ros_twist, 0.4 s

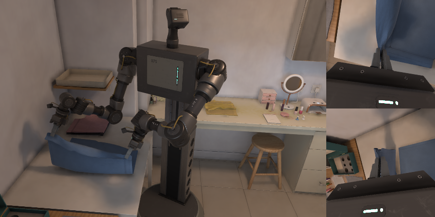R 507 -485 259, 43 -22 -88, -86 -40 -32, 4. L 353 -104 154, 38 -31 -87, -88 -41 -24, 6. Base. Camera 1306 601 1062, -79 -41 -46, -47 88 3

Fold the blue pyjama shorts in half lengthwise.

right_twist: {linear: {x: 0.143, y: 0.077, z: 0.001}, angular: {x: -0.01, y: 0.01, z: 0.14}}
right_gripper: {position: 0.000}
left_twist: {linear: {x: 0.086, y: 0.053, z: 0.000}, angular: {x: 0.00, y: -0.01, z: 0.16}}
left_gripper: {position: 0.004}
cmd_vel: {linear: {x: -0.072, y: 0.002}, angular: {z: -0.155}}
